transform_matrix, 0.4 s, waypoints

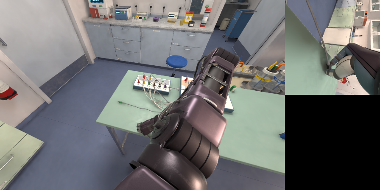R 245 -278 861, 70 -12 -71, 17 99 0, 2, tips 12 28 105, 13 48 107, 5 36 62, -8 34 55, -18 33 50. Base. Head -56 48. Camera 93 -69 1413, 37 -56 -74, -83 -55 0
matrix: -0.697 0.168 0.697 0.245 0.121 0.986 -0.116 -0.278 -0.706 0.004 -0.708 0.861; gripper: 0.002; thumb: 0.012 0.028 0.105; index: 0.013 0.048 0.107; middle: 0.005 0.036 0.062; ring: -0.008 0.034 0.055; little: -0.018 0.033 0.050
base: 0.000 0.000 0.000
head: -0.986 0.830

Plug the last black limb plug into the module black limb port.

matrix: -0.699 0.168 0.695 0.245 0.120 0.986 -0.117 -0.279 -0.705 0.001 -0.709 0.867; gripper: 0.000; thumb: 0.014 0.040 0.101; index: 0.015 0.037 0.102; middle: 0.005 0.036 0.058; ring: -0.008 0.034 0.052; little: -0.017 0.033 0.047
